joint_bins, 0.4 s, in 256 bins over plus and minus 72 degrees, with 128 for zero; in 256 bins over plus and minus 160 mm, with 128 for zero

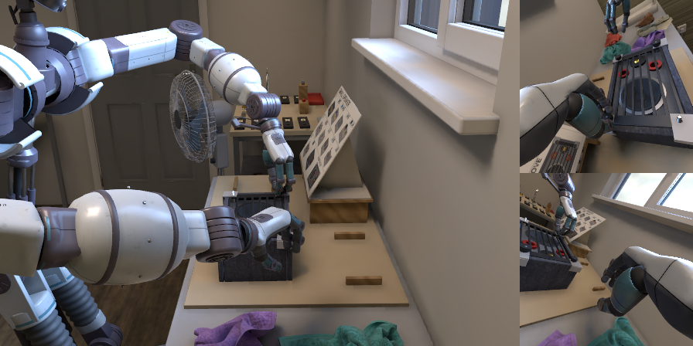R joints 88 76 -99 113 129 -11 -55, 631 -267 1036, 32 35 -88, 59 66 47, 36, tips 21 29 153, 34 86 155, 9 86 154. L joints 110 55 -119 109 98 -30 -15, 631 166 1009, 2 -3 -100, -48 87 -3, 13, tips 22 -41 152, 34 -75 154, 9 -75 154. Torso joints 551. Base. Camera 606 -1193 1588, -2 93 -37, 100 1 -3

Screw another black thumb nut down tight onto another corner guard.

128 128 128 128 128 128 128 78 128 128 128 128 128 128 128 128 128 114 125 146 114 163 102 62 0 128 128 128 128 128 128 128 128 128 128 128 128 128
